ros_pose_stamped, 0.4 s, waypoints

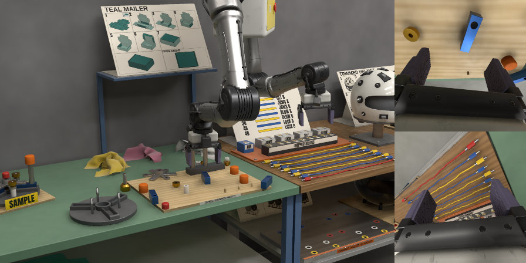R -254 0 222, -4 -4 -100, 96 26 -5, 94. L 127 144 99, 0 0 -100, -87 -49 0, 94. Base. Camera -286 1929 672, 23 -94 -25, -97 -23 -2
right_pose: {position: {x: -0.2539, y: -0.0003, z: 0.2217}, orientation: {x: -0.609, y: -0.793, z: 0.031, w: 0.004}}
right_gripper: {position: 0.0940}
left_pose: {position: {x: 0.1273, y: 0.1439, z: 0.0989}, orientation: {x: -0.863, y: 0.506, z: 0.002, w: 0.002}}
left_gripper: {position: 0.0940}
base: {forward: 0.0000, left: 0.0000, turn_left: 0.000}

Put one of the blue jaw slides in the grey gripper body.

right_pose: {position: {x: -0.2523, y: -0.0005, z: 0.2212}, orientation: {x: -0.609, y: -0.793, z: 0.030, w: 0.005}}
left_pose: {position: {x: 0.1280, y: 0.1449, z: 0.0993}, orientation: {x: -0.863, y: 0.506, z: 0.001, w: 0.001}}
base: {forward: -0.0109, left: -0.0110, turn_left: -0.071}
